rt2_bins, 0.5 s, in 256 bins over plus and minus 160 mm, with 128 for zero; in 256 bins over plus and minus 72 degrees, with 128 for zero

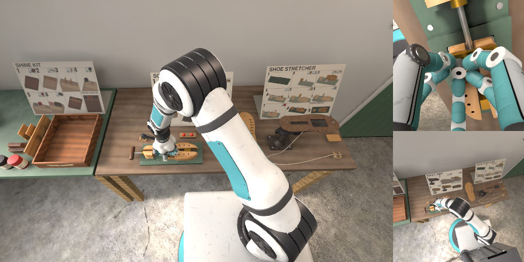R 430 317 65, 0 -1 -100, 33 -94 1, 19, tips 0 -19 144, 18 -3 143, 10 14 143, -9 13 143, -14 -13 143. Base. Camera 12 187 917, 54 -2 -84, -3 -100 0

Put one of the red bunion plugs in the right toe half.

0 131 128 147 128 128 125 210 128 126 129 130 125 131 129 130 131 125 131 130 123 133 130 128 128 128
